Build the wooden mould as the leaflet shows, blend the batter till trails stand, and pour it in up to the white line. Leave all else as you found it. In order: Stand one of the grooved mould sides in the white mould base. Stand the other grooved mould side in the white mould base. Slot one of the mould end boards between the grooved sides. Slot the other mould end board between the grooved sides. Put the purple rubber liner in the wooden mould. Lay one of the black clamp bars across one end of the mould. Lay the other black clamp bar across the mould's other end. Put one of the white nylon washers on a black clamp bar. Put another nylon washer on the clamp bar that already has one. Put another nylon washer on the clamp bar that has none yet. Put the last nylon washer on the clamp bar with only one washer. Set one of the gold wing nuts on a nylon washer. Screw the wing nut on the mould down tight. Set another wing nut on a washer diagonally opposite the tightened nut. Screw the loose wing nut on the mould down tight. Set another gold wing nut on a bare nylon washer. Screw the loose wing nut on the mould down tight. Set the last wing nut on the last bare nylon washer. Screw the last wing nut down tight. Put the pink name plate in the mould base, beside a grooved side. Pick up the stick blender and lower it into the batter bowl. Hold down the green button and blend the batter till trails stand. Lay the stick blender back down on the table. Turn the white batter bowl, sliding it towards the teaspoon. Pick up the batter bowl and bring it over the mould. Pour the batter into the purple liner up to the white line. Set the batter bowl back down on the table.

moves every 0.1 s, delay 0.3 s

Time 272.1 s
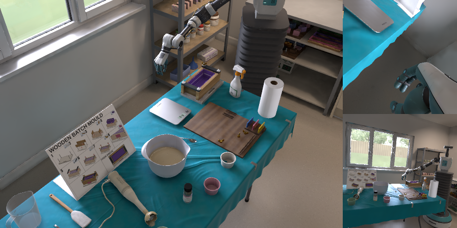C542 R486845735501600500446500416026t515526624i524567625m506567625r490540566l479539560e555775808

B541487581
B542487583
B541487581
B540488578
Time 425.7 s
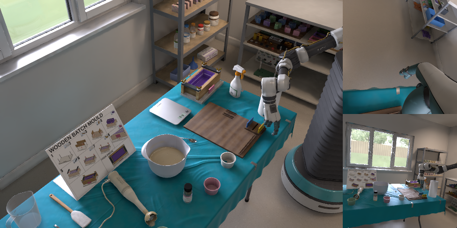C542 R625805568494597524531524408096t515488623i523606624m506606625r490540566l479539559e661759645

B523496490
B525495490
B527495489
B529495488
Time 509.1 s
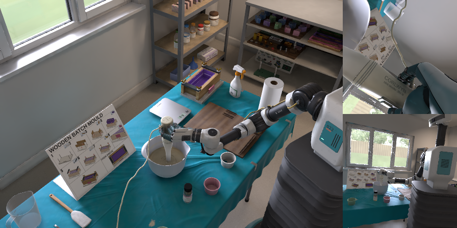C542 R494786543437500577423500437046t515514624i524575625m507577626r490543556l478542551e610793560

hold
hold
hold
hold
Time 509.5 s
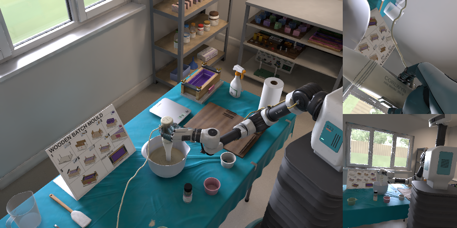C542 R494786543437500577423500437046t515514624i524575625m507577626r490543556l478542551e610793560

hold
hold
hold
hold
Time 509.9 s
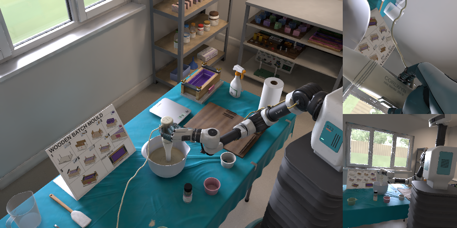C542 R494786543437500577423500437046t515514624i523575625m506576625r490543556l478542551e610793560

hold
hold
hold
hold
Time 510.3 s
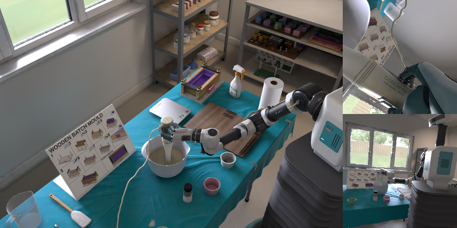C542 R494786543437500577423500437046t515514624i523575625m506576625r490543556l478542551e610793560

hold
hold
hold
hold
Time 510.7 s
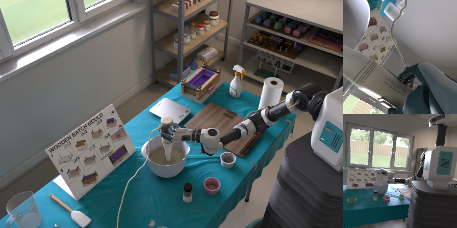C542 R494786543437500577423500437046t515514624i523575625m506576625r490543556l478542551e610793560

hold
hold
hold
hold
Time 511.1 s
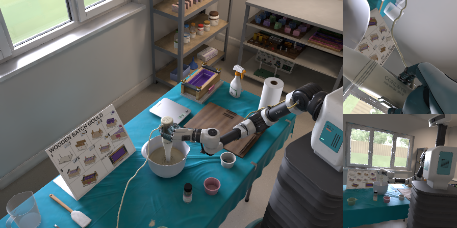C542 R494786543437500577423500437046t515514624i523575625m506576625r490543556l478542551e610793560

hold
hold
hold
hold
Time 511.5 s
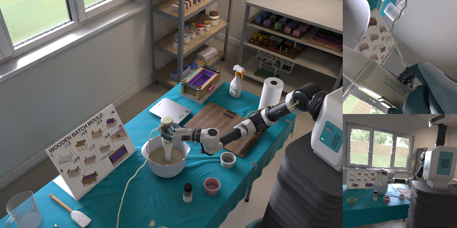C542 R494786543437500577423500437046t515514624i523575625m506576625r490543556l478542551e610793560

hold
hold
hold
hold
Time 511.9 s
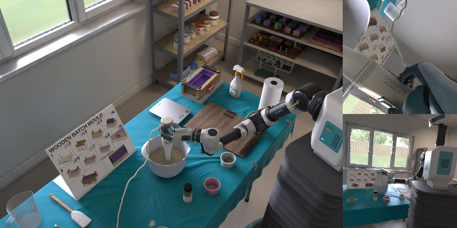C542 R494786543437500577423500437046t515514624i523575625m506576625r490543556l478542551e610793560

hold
hold
hold
hold
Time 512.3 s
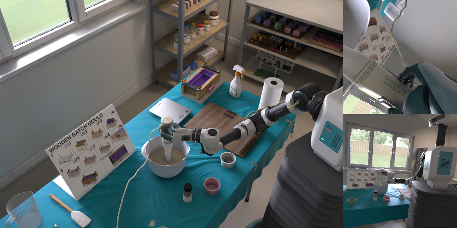C542 R494786543437500577423500437046t515514624i523575625m506576625r490543556l478542551e610793560

hold
hold
hold
hold
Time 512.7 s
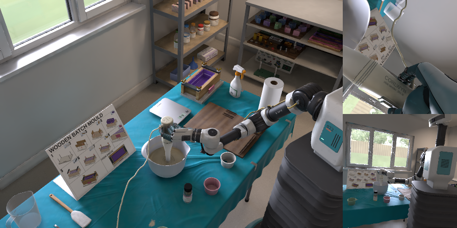C542 R494786543437500577423500437046t515514624i523575625m506576625r490543556l478542551e610793560

hold
hold
hold
Rt501524495
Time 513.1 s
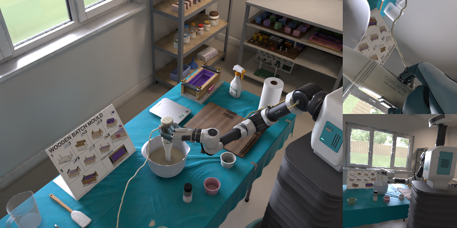C542 R494786543437500577423500437046t515514624i523575625m506576625r490543556l478542551e610793560

hold
hold
hold
hold
